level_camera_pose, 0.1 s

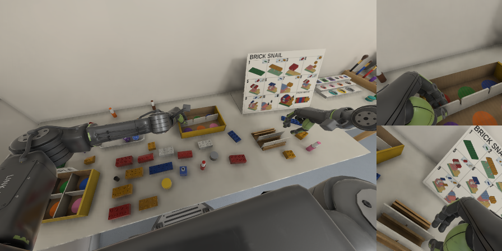R 437 426 327, -2 100 6, -25 -7 97, 18, tips 15 30 124, 24 64 126, 6 64 126, -10 40 66, -21 40 59. L -16 479 410, 49 86 17, 24 6 -97, 0, tips 15 -41 125, 23 -54 125, 6 -53 125, -10 -43 56, -22 -42 51. Base. Head -15 51. Camera 520, 0 78 63, 100 0 0
R609606332498600506475493597018t500500500i500500500m500500500r500500500l500500500 L496620353549586517524506403000t500500500i500500500m500500500r500500500l500500500 B500500500 E500500

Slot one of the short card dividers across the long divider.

R608607332498600506475493597018l499500500 Lt500486495i499506498m500509496
